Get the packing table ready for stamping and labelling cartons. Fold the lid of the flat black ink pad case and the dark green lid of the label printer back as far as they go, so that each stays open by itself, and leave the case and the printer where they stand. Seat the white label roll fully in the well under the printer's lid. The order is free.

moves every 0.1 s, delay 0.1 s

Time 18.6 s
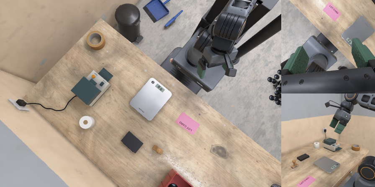C580 R568667300507589455403495475094e609653387

hold
R498502498499499499500
R496505496498498499500
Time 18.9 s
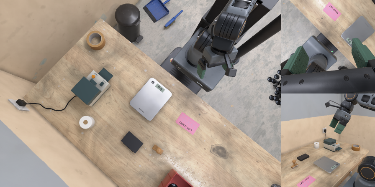C580 R567667300507589455403495475094e609653387

R492511491496496498500
R487517485493492496500
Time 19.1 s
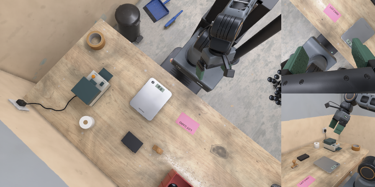C580 R566669298510587452404496472094e610652385

R483522480489490495500
R479526476485490496500
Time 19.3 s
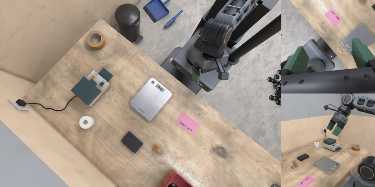C580 R563673294516584448406497467094e610651382

R478527475483491497500
R477528475482491498500
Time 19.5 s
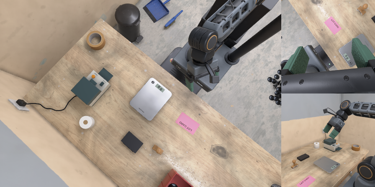C580 R558679289522577440409495460094e610649377

R477528475482493500500
R476528474482496502500
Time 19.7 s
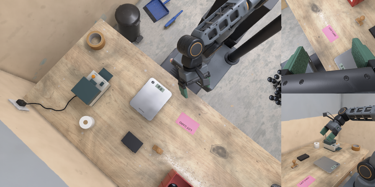C580 R553685283528568432411491455094e607647371

R476527475482498504500
R476528475483499506500
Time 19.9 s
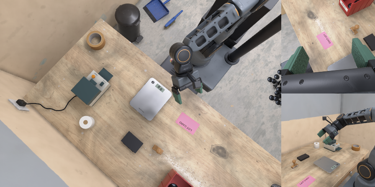C580 R548691277529559424413483454094e601644366

R476528475485500508500
R475528475487502510500
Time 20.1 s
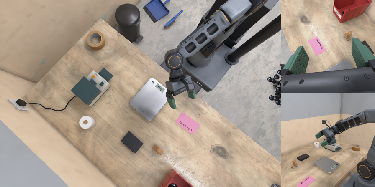C580 R541698270526548416415471457094e592642358

R475528476489504512500
R475530476491504513500
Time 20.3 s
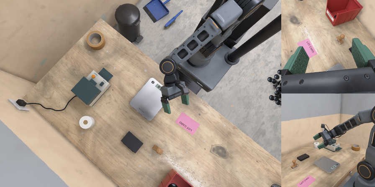C580 R537703266521544413416463461094e588642356

R475530476494505515500
R474530475496505517500
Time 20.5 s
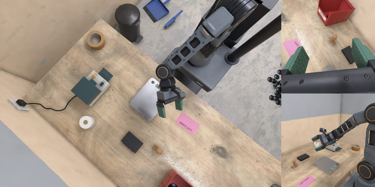C580 R530711259512539409420449468094e578642348

R475530476498505518500
R475530476500505519500
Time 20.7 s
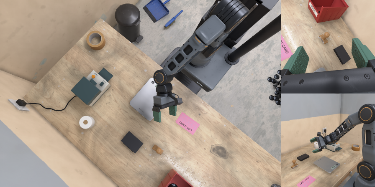C580 R525716255505538408425441471094e575643345

R476530477503505519500
R475531477505505520500
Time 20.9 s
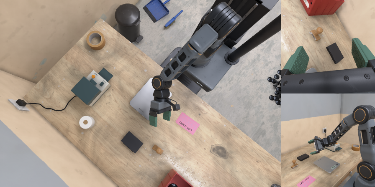C580 R520723250496539408433431473094e569645339

R475531477506504520500
R475531477508503520500
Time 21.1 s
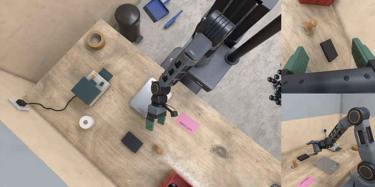C580 R514730245487541410443422473094e564648333

R475531477510503519500
R476531477510502518500
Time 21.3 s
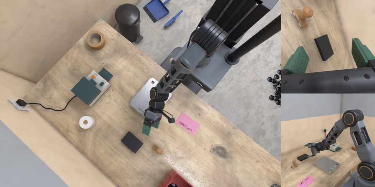C580 R508737240478544413454417469094e560651327

R478529479510501517500
R481526481511501515500
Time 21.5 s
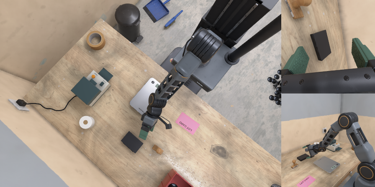C580 R503744235470547417465414463094e556656321

R487519486508501510500
R492513490505500506500
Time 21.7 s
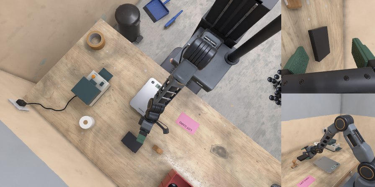C580 R499749232465551421473414457094e553660315

R496506494503500504500
R499501497
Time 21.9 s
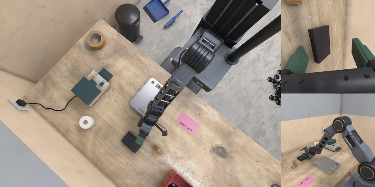C580 R497752230462552423477414454094e552663312

hold
hold
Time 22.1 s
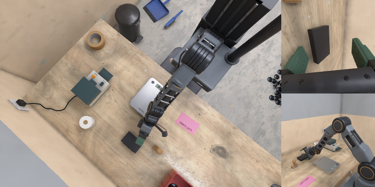C580 R497752230462552423478414454094e552663312

R496505494
R492511488
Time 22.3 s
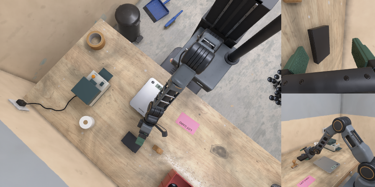C580 R497752230462552423477414454094e552663312

R491513486
R492510489500501500500
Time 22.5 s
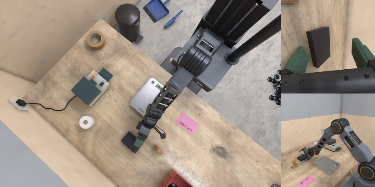C580 R495755226462552423477414454094e550666310

R494505492
R496502495
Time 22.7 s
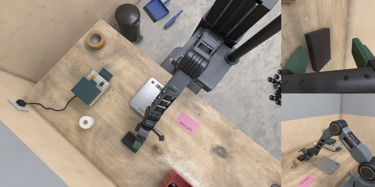C580 R493757224462552424477414454094e549669308

R497500497
R498499498
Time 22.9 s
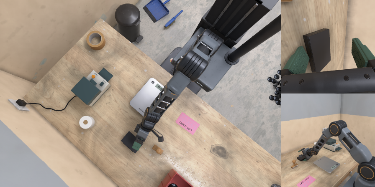C580 R493757223462552424477414454094e548670307

R498499499
R499498499
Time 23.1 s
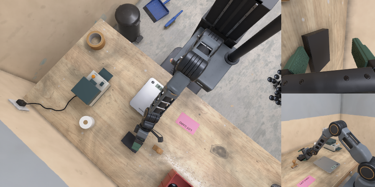C580 R492757223461552423477414454094e548670307

R499498499
R499498499
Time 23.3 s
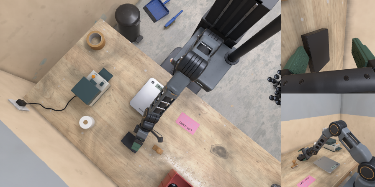C580 R492756223461552424477414454094e548670307

R499498499
R499498499
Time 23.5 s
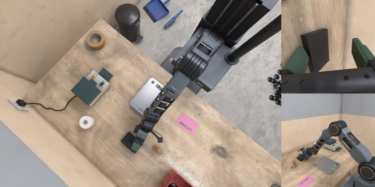C580 R492756222461552424477414454094e548670307

R499496498
R499495498
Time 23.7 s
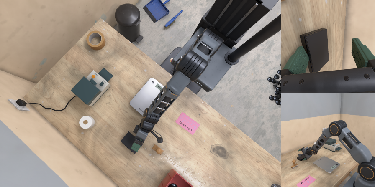C580 R492755222461552424477414454094e548670307

R499493499
R498492499
